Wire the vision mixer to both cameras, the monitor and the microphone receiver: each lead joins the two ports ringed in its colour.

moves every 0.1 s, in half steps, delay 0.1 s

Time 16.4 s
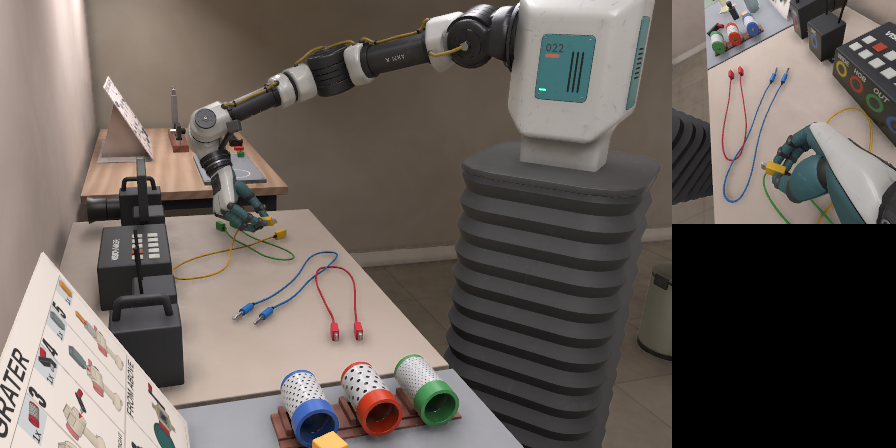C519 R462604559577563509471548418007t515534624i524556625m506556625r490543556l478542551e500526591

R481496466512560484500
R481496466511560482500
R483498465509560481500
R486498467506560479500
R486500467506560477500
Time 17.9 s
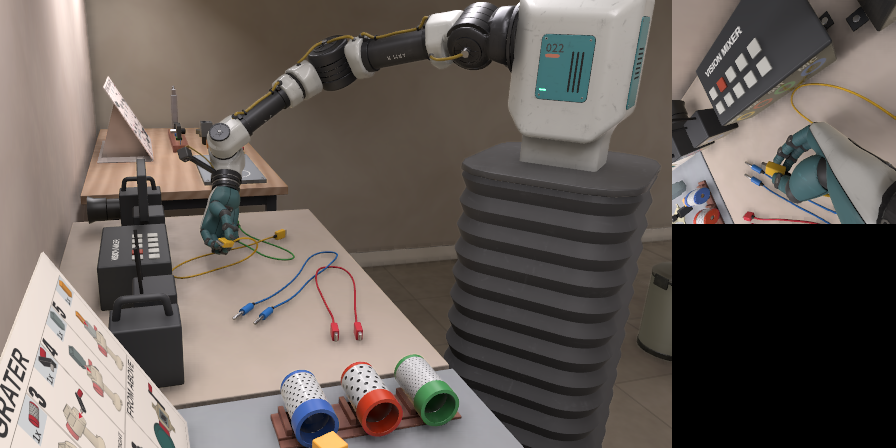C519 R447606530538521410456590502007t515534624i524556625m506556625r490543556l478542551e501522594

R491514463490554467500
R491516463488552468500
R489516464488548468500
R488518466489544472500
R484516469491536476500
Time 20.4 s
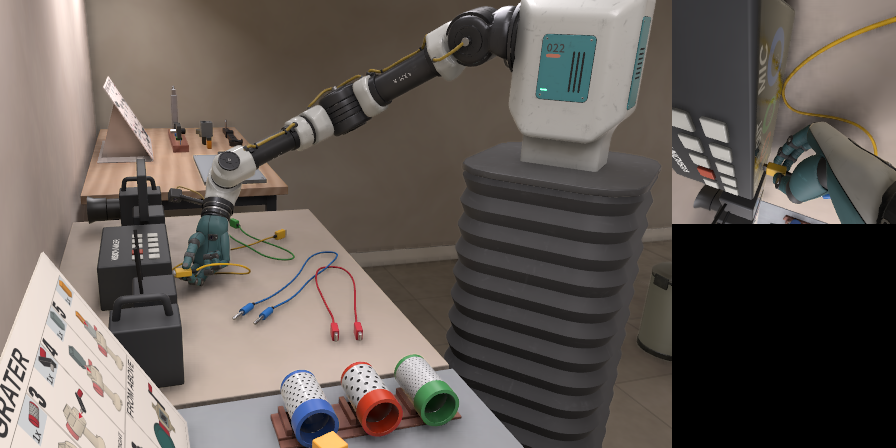C519 R432616515483508402504600508007t514535624i523556625m506556625r490543556l478542551e507547587

R489498493482500495500t505529488i497486494
R486494489487500498500
R484492488492500500500t507529487
R481490487
R479488485
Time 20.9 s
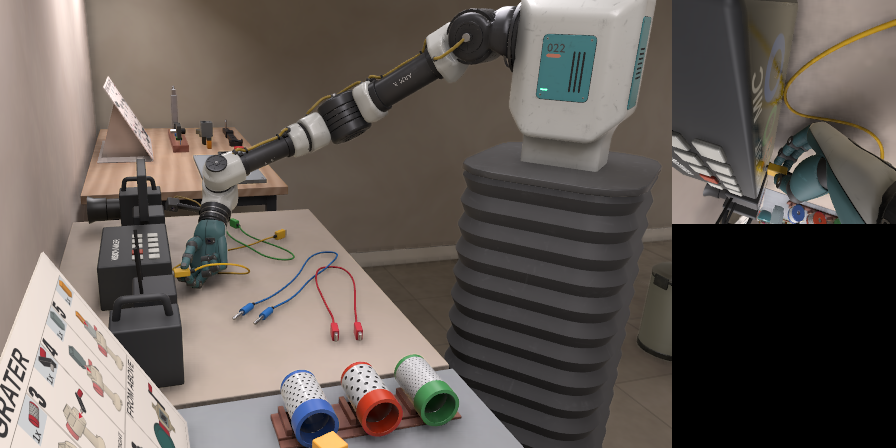C519 R430616515483498401508600497006t513535624i522555624m506556625r490543556l478542551e506550582

R481488487
R482488489
hold
hold
hold
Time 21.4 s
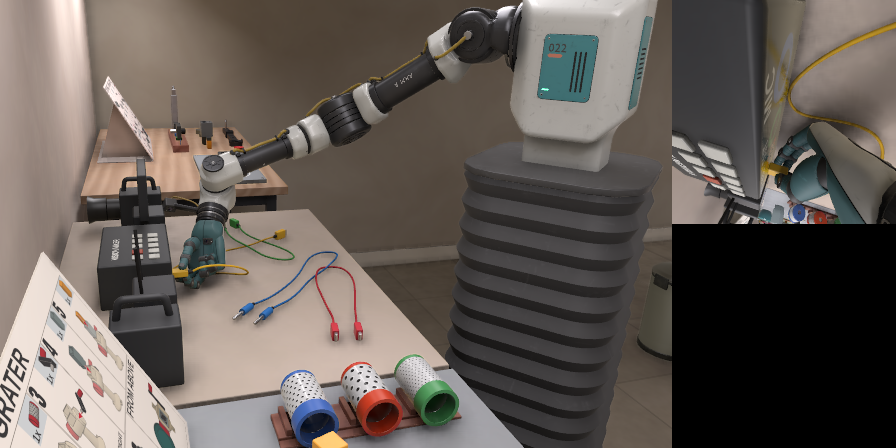C519 R430616514484498401508600497005t511535624i522555624m506556625r490543556l478542551e506551579

R483490486
hold
hold
R489490491
R496492493
R501494496
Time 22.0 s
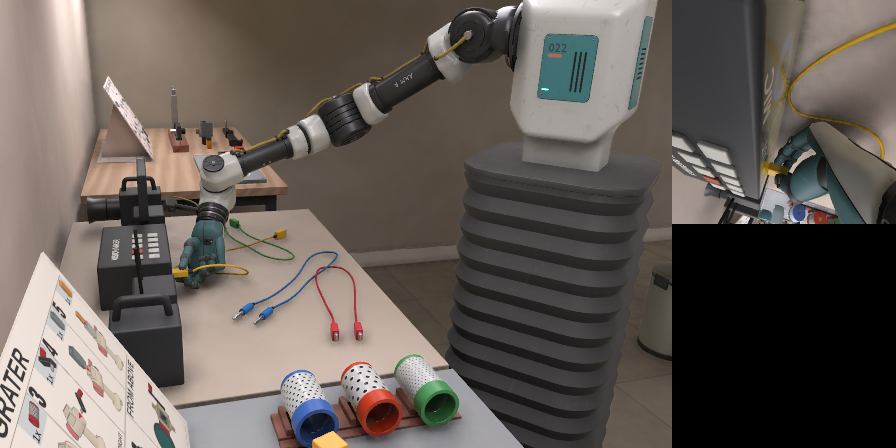C519 R430616514483498401508600497006t512535624i522555624m506556625r490543556l478542551e506551579

R506494498
R506494498t506529487
hold
hold
R503494497500500500500t503522491i499490496m499489494
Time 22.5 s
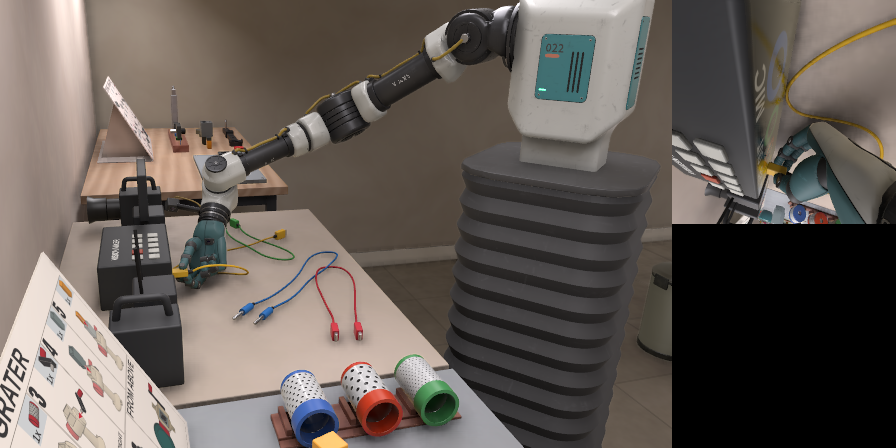C519 R430616514483498402507600497006t513535624i523555624m506556625r490543556l478542551e506550582

R501494498502500501500t501508498i500497499m500496498
R501494498507500502500t500499500i500501500m500501500
R499492496509500503500t500497500i500503500m500503500
R499492498514500504500t500495500i500504500m500505500
R502490499516500506500t501492500i500510500m500510500r500498503l500499504
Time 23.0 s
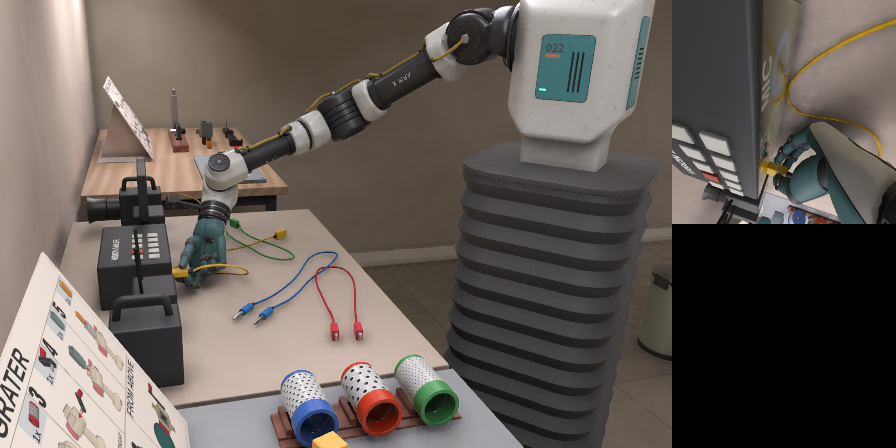C519 R430616514483502402506600501011t513532624i523558625m506559625r490543556l478542551e506549583

R506490507516500504500t502494500i500511500m501511499r500498506l500499503
R512492513511500503500t502497500i500506500m501509499r500499504l501498506
R521494527512502505500i500501501m501507500r500500502l500500503
R527492536514502504500r500500502l500500503
R536482537511500503500m500504501l500500502
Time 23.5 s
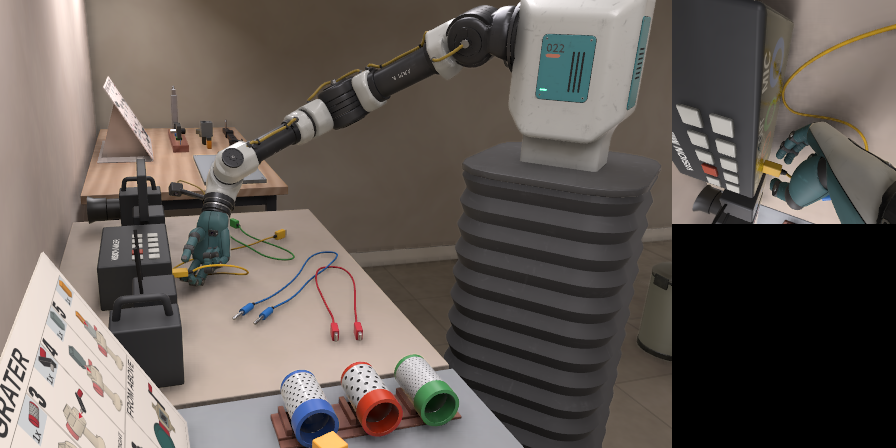C519 R432614518482513403502599513027t515526624i523567625m507569624r490541561l478540557e506543589

R539472532m500501501r500500502
R539470524m500497501r500500502
R534472515t500501500m500496500r500500502l501500501
R523478506m500496500r500500502
R511486501498500499500
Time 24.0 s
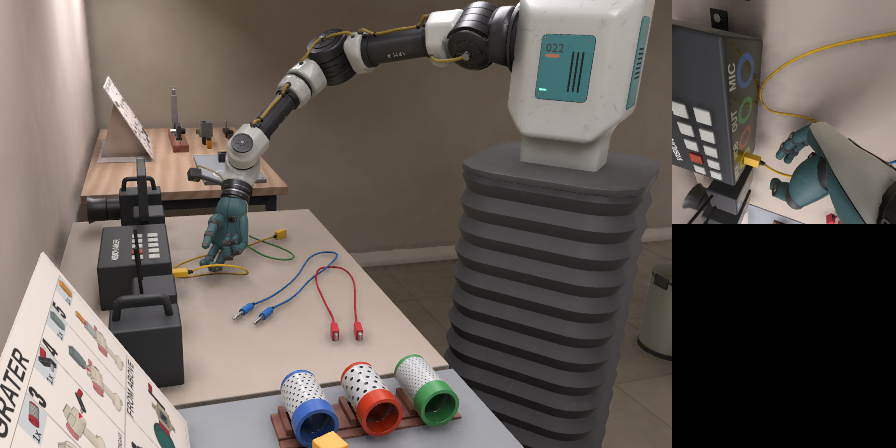C519 R440609524482517403501599517026t515526624i523567626m507569625r490541564l479540559e500519594

Rr500499501l500499501
Rr500499501
hold
hold
R504494499500498500500t500498500i500501500m500501500
R505490496502490501500t500494500i500506500m500506500
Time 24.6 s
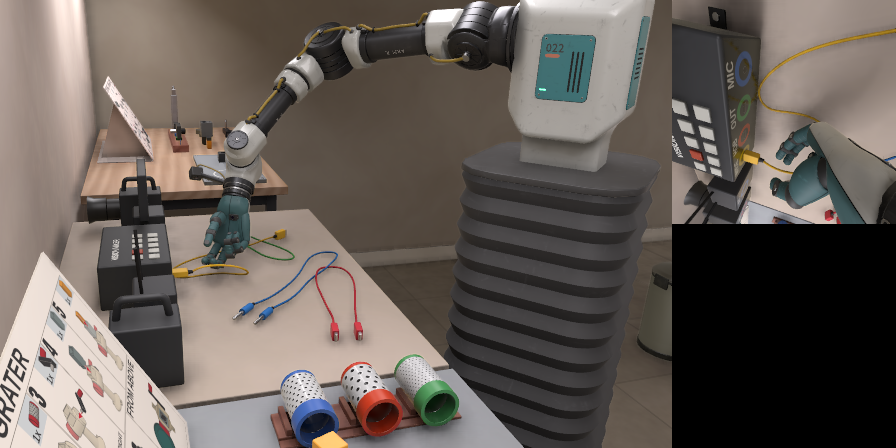C519 R440609524482516403502599516025t515527624i523567626m507567626r490540566l478539560e498516593

R507488494504480505500
R509482489507464508500
R514480485510450512500
R515478481513442515500
R516480478513442517500
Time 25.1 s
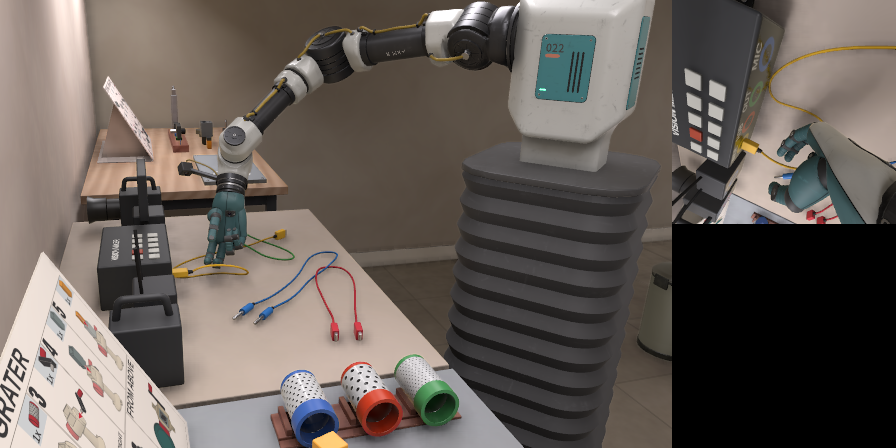C519 R443606522503520402493598519037t515521624i523573626m507573626r490540566l478539560e499518593

R516482476516442520500
R516484476517444522500
R518486476520448523500
R522486475523450527500
R522488475526452530500
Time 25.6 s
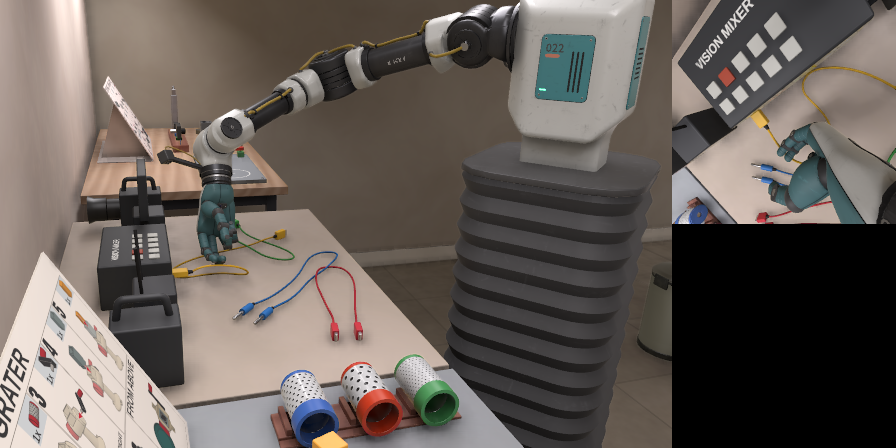C519 R448604518543536418467591523037t515521624i523573626m507573626r490540566l478539560e501529591

R524490474526454532500
R525492472527460536500
R527494471530466539500
R529498472533472540500
R529500472534476542500
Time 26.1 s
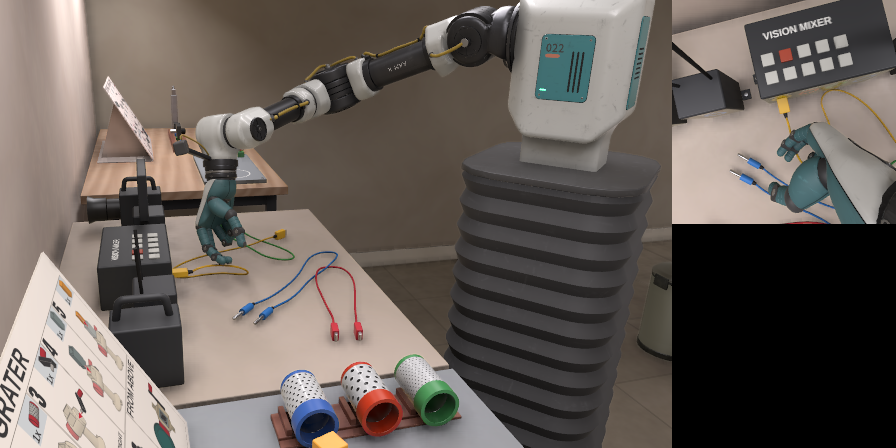C519 R454604512554567449434572524037t515521624i523573626m507573626r490540566l478539560e502537589

R531502472534484544500
R529504471532492545500
R529508472530500543500
R528512475529504539500
R529520477528508538500
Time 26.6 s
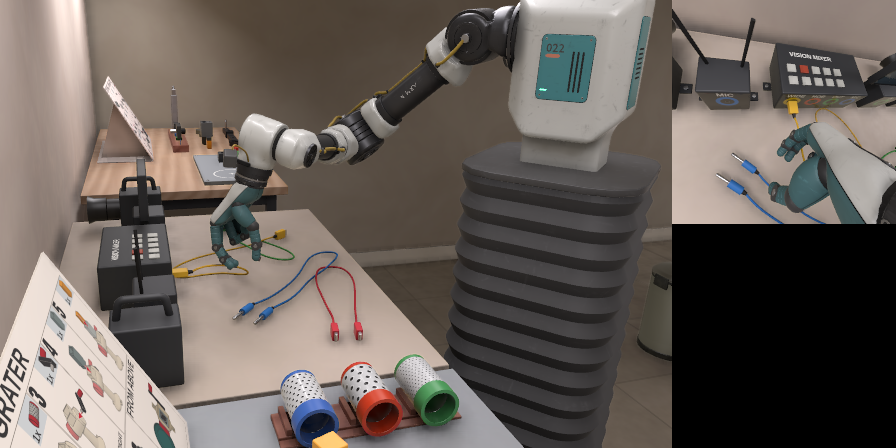C519 R460606507529593476412536530037t515521624i523573626m507573626r490540566l478539560e516564577

R527530479527512536500
R526534482524514530500
R519528486516510520500
R510518493510506512500
R504508499
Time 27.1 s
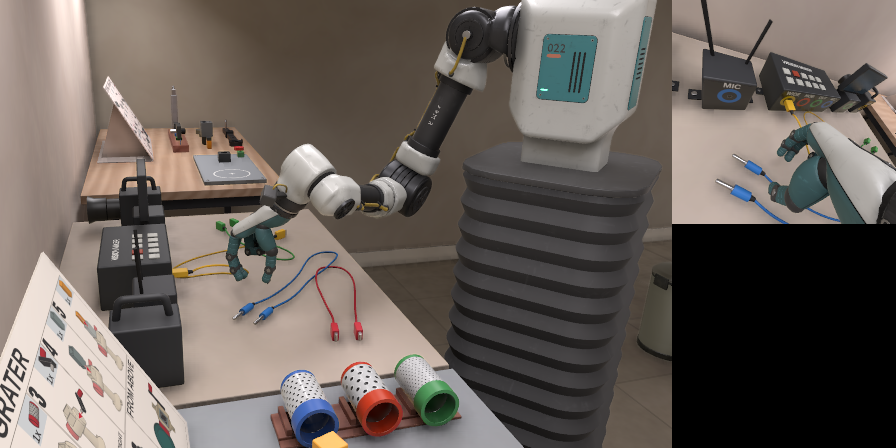C519 R465612503502600494410505542037t515521624i523573626m507573626r490540566l478539560e538583554

hold
hold
R502498499
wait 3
R502500499
hold
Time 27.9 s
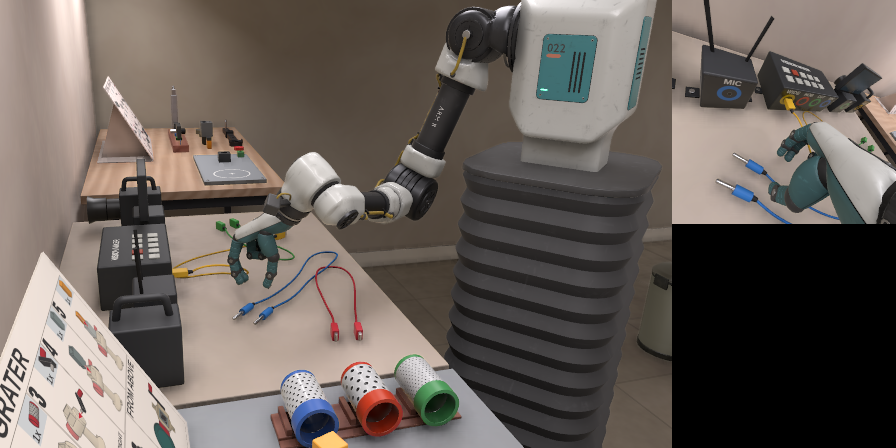C519 R465614503500600496410502543037t515521624i523573626m507573626r490540566l478539560e540583553

hold
hold
R498510494501498502500t500505501i500494500m500494500
R495524489
R493538483500496500500t500505500i500494500m500494500
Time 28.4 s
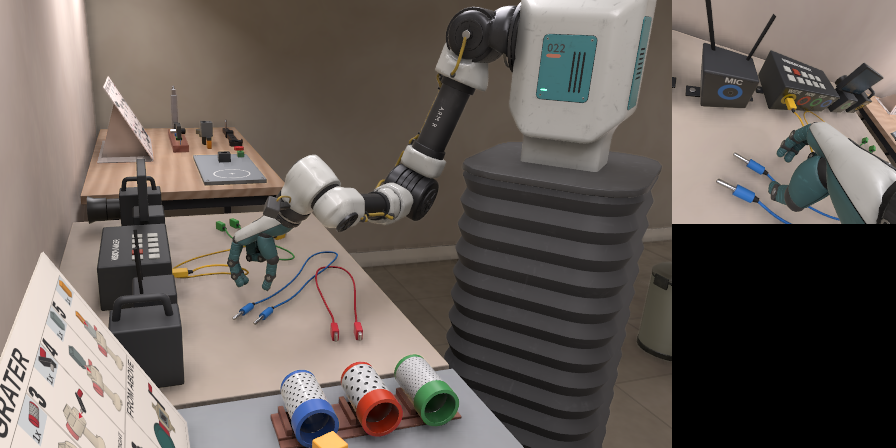C519 R465615502500600496410501543032t515523625i523570626m507570626r490540566l478539560e541584552

R490542482500496500500t500504499m500498499
R493534483t501512497i500494499m499494498r500500498l500501498
R497522489t500504499i500497499m500497499r500500499l500500499
R498508494t501509498i500495499m500495499r500500498l501501498
Rt499495501i500502500m500502501r500500501l501500501
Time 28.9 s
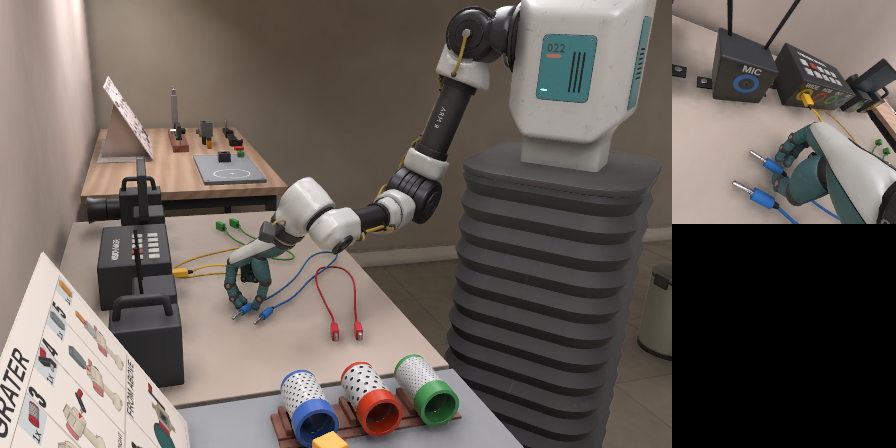C519 R463624499500600496409502541015t516533623i523562625m506563624r490540565l478539559e542584548

hold
Rt499494502i500504501
Rt500498501i500502501m500502501
Rt500505500i500496500m500496500
R502496499498498501500t500506500m500496501
Rt500506500i500495500m500496500
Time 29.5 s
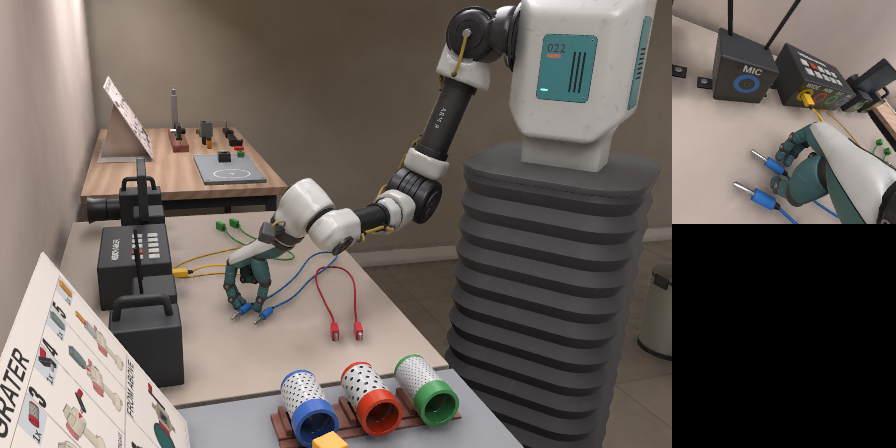C519 R462624499500600496409501541019t515529624i523564626m506563625r490540566l479539560e542584548

R502498499t500504500i500496500m500496500
R502500499t500505500i500495500m500495500
R504502499t500500499i500500499m500495500
Rt500504499i500498500m500500499
R504504499t501509497i499496499m500499499r500500499l500500499
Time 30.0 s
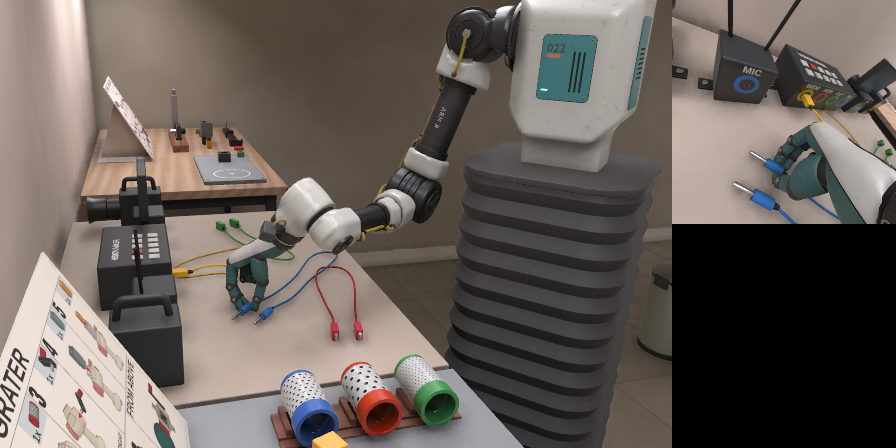C519 R462624499499600495408501540009t515534625i524559626m506557626r490540566l479539560e542584549

R502504499t501514496i499494498m500497498r500500497l500500497
Rt502514496i499493498m500495498
Rt502513496r500500497l501500497
Ri499493498r500500497l501501498
Rl501501498
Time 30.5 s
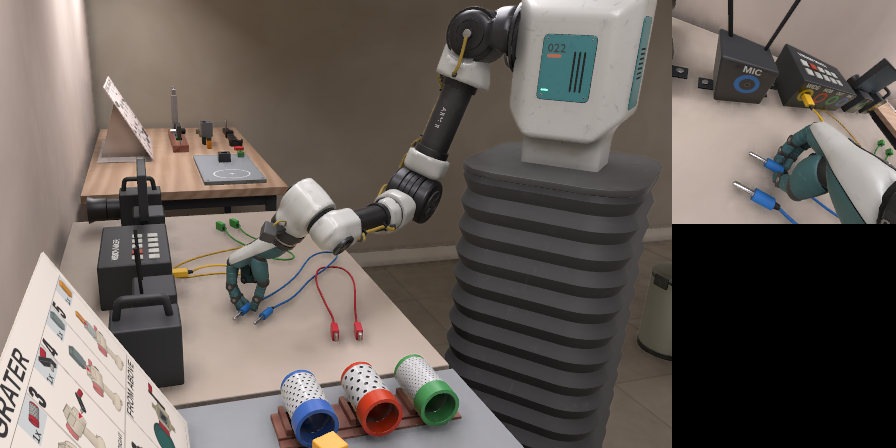C519 R462624499499600495408501540007t515536624i524559626m507557625r490540563l479539557e542584549

Rm499495498r500500497l500500498
R502494499499502498500
R501482498499504496500r500501497l500500498
R498460494494508495500
R496440493489512493500
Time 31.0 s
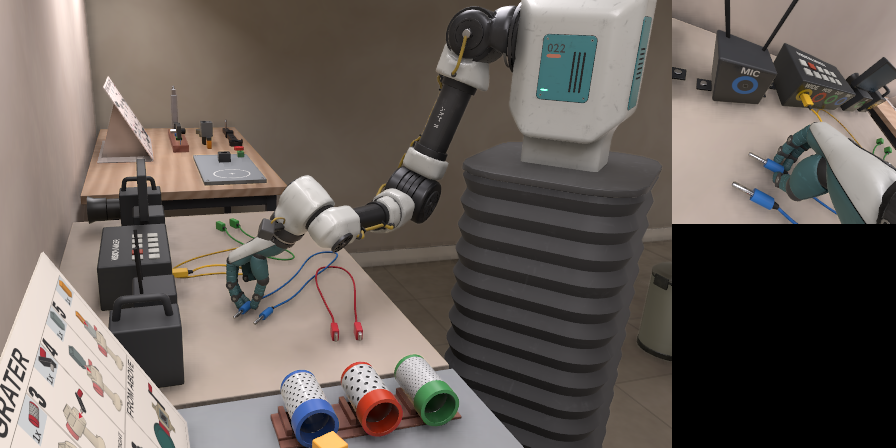C519 R462622499501600494409503542007t514536624i524559626m506557625r490540558l479540553e542584549

R493434492482520489500r499501499l500501499
R490438488476528484500
R487448485473536479500
R487456483472540475500r500501499l500501499
R487468483471542473500
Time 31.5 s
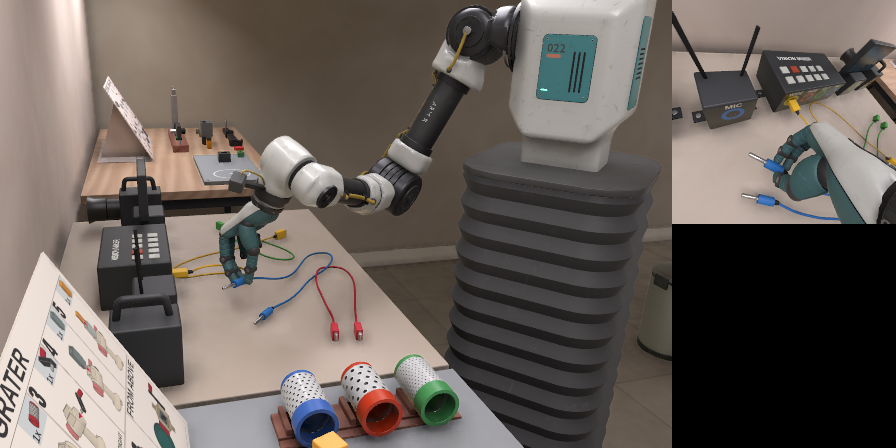C519 R460609495510596475422523559007t514536624i524559626m506557625r490542557l478541552e531580549

R489478483471542473500
R489492484471542473500
R489502483471542473500
R487514483473542473500
R487520483475540474500
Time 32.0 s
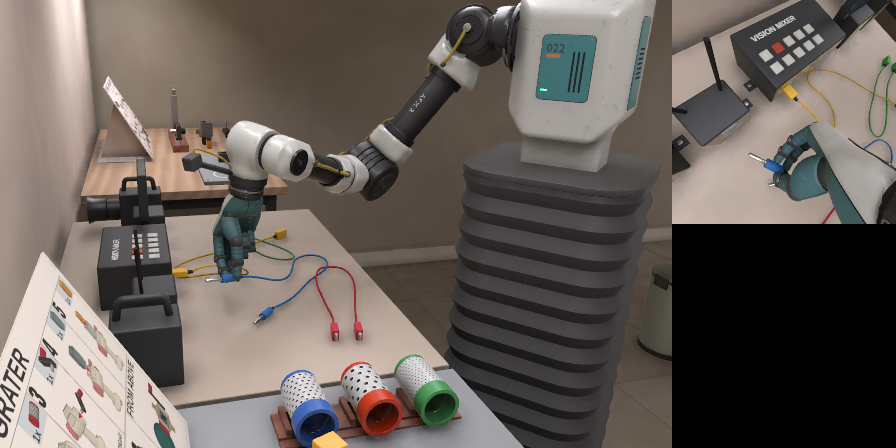C519 R457606490517584448456554572007t514536624i524559626m506557625r490542556l478542551e519572551

R485528486480536477500
R483530486484530480500
R480528487488522487500
R478522488491514492500
R483514491
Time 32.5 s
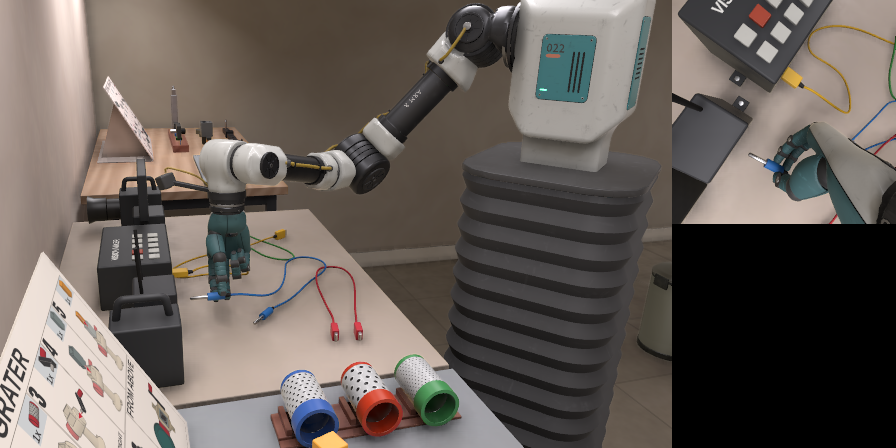C519 R452613486514572432485569570007t514536624i524559626m506557625r490542556l478542551e514569551

R488506493499502498500
R495502497
hold
hold
hold
hold
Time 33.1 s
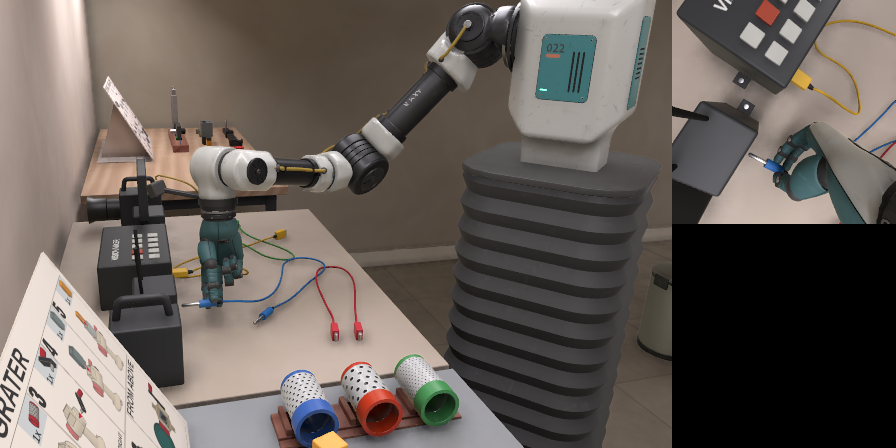C519 R449615485514571431487570570007t514536624i524559626m506557625r490542556l478542551e513568547

hold
R502496501
Rt503513496i498492497r500501499
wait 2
R500494500499500502500
R496492499
R493492498499500502500
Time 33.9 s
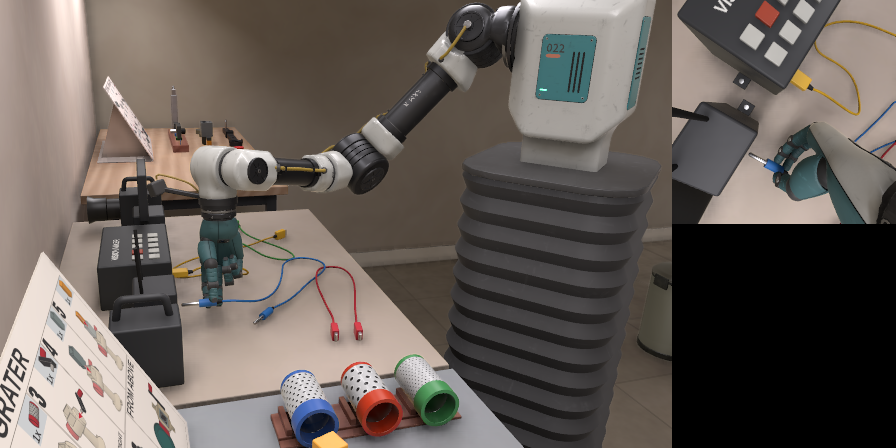C519 R449615485514571431487570570007t514536624i523558625m506557625r490543556l478542551e513568547

R491492497
R491494497
R491494497
R493496496
R493496498
